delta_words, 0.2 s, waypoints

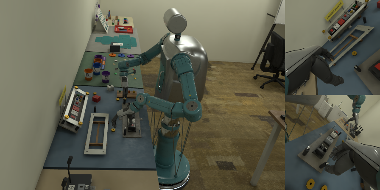R -44 937 1650, 2 100 -3, 7 -3 -100, 31, tips 15 24 124, 21 70 126, 4 70 125. L -35 901 1227, 0 100 0, 100 0 5, 73, tips 15 -3 124, 21 -91 126, 4 -91 125. Base. Camera 1023, 4 49 87, 100 -9 0

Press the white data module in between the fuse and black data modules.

R left 8 up 13 away 14 ccw 1 open 32t500481500i500518500m500518500 Lt500500500i500500500m500500500 B500500500
